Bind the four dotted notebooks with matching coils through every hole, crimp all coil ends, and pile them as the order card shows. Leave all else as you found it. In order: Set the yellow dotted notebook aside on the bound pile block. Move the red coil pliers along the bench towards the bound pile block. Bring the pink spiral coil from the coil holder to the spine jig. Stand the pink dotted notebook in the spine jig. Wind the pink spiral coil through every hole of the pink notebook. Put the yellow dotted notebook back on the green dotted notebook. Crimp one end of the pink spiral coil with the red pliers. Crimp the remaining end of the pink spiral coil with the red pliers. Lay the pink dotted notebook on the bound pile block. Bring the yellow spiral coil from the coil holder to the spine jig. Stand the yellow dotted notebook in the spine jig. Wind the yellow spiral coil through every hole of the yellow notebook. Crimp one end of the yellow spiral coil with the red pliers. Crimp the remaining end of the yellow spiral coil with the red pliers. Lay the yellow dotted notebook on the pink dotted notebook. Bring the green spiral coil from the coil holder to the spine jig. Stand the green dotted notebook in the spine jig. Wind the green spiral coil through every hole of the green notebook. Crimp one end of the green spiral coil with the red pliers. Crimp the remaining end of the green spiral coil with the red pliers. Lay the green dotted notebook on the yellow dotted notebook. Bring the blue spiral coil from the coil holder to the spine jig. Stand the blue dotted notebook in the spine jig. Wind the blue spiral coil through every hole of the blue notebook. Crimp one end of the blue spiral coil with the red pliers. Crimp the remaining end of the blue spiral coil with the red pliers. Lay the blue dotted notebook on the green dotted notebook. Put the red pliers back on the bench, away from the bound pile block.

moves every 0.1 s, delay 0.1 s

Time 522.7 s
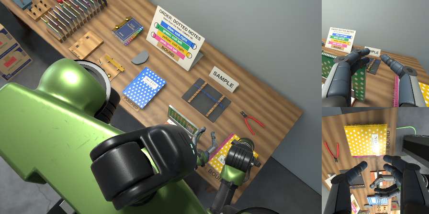C570 R575776299499600501433500426036t500473646i512526647m488526647e531737208 L553787329540500591591500460025t500521645i512479647m488479646e446740306

L521496535
L509493516
L492493489
L478495467
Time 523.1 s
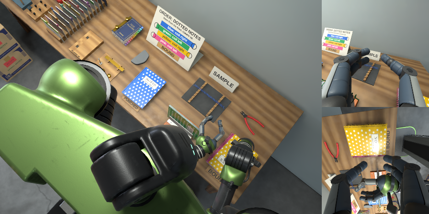C570 R575777299499600501433500426036t500473646i512526647m488526647e531737208 L559786339540501592592500460025t500521645i512479647m488479646e447740305

L469498453
L467501452
L476502465
hold
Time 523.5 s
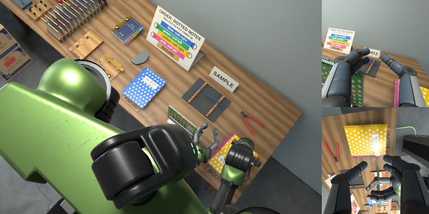C570 R575776299499600501433500426036t500473646i512526647m488526647e531737208 L550785325541500591591500459025t500521645i512479647m488479646e443740309

hold
hold
hold
hold
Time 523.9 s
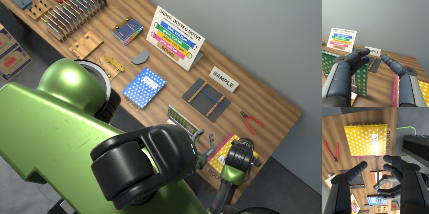C570 R575777299499600501433500426036t500473646i512526647m488526647e531737208 L548786322541500591591500459025t500521645i512479647m488479646e444740310

L499499499
hold
hold
hold
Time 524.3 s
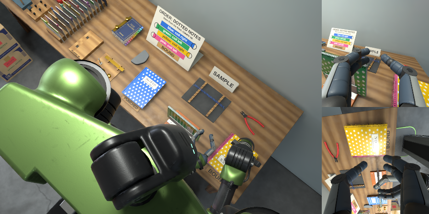C570 R575776299499600501433500426036t500473646i512526647m488526647e531737208 L548786322541500591591500459025t500521645i512479647m488479646e444740310

hold
hold
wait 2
L500504502
L502507505
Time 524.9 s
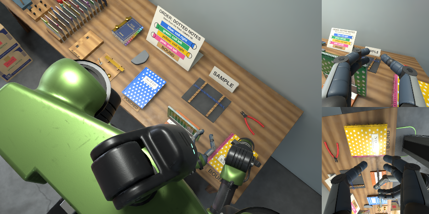C570 R575776299499600501433500426036t500473646i512526647m488526647e531737208 L548786322541500591591500459025t500521645i512479647m488479646e444740310

L508507513
L514503521
L517501528
L518501529
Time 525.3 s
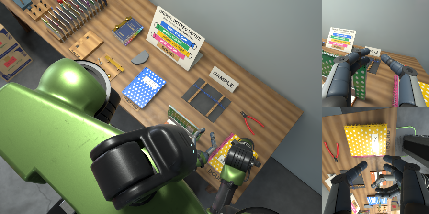C570 R575776299499600501433500426036t500473646i512526647m488526647e531737208 L551787327540500591591500460025t500521645i512479647m488479646e445740307

L513501522
L507500513
L501497504m500499501
L498493498
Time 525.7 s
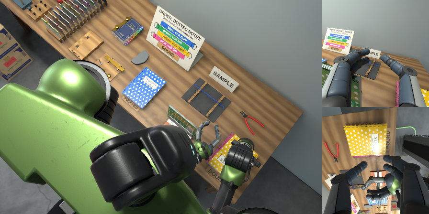C570 R575777299499600501433500426036t500473646i512526647m488526647e531737208 L555787333540500592592501460025t500521645i512479647m488479647e446740306

L491492488m500499500
L485494477
L480498470m500501500
L479501470m500501500
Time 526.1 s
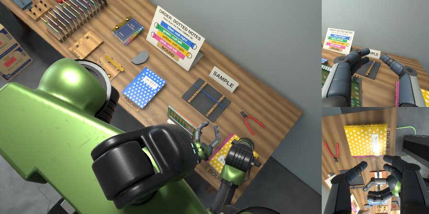C570 R575777299499600500433500426036t500473646i512526647m488526647e531737208 L552785329541500591591500459026t500521645i512479647m488478647e444740308

L485502479
hold
hold
hold
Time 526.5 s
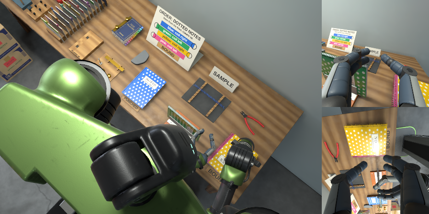C570 R575776299499600501433500426036t500473646i512526647m488526647e531737208 L548786322541500591591500459025t500521645i512479647m488479647e443740310

hold
hold
hold
L497498501494499495500t500504501i500497500m500497500
L494497503488498489500
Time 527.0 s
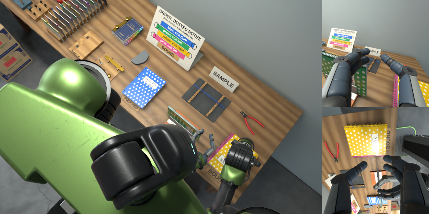C570 R575776299499600501433500426036t500473646i512526647m488526647e531737208 L548786322540501592592499460026t500522645i512479647m488479647e443740310

L490495505479496482500
L488493507473495477500t500501500
L486493508468494474500
L485492510466494472500
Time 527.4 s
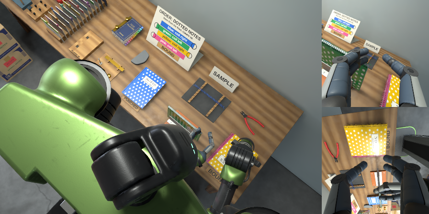C570 R575777299499600501433500426036t500473646i512526647m488526647e531737208 L544784325538518591589467469032t500525646i512476647m488476647e439739312

L485492510465493471500
L485492510465493471500
L484493510466493472500
L484493510466493472500
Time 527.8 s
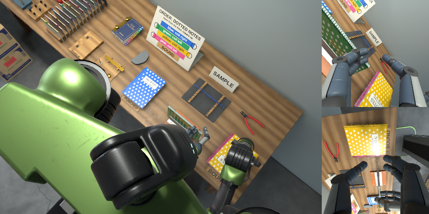C570 R575776299499600501433500426036t500473646i512526647m488526647e531737208 L539782328541540582574432497032t500525646i512476647m488476647e432737314

L484493510466493472500
L484493511465493474500
L484495514463492484500
L484497517462492496500
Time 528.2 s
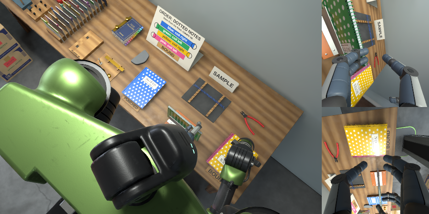C570 R575776299499600501433500426036t500473646i512526647m488526647e531737208 L534781331549558565550420533032t500525646i512476647m488476647e422733315

L486500517463493509500
L488501516467496518500
L491501515470499523500
L493502515471500524500
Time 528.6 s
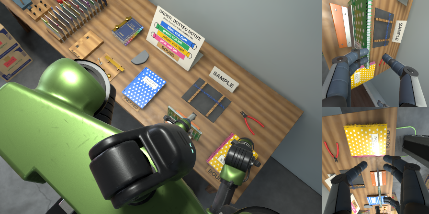C570 R574776299499600501433500426036t500473646i512526647m488526647e531737208 L529782337533586539557449564032t500525646i512476647m488476647e415731303

L494503515472501524500
L494505516472501525500
L494510514475502522500
L496519509482502516500
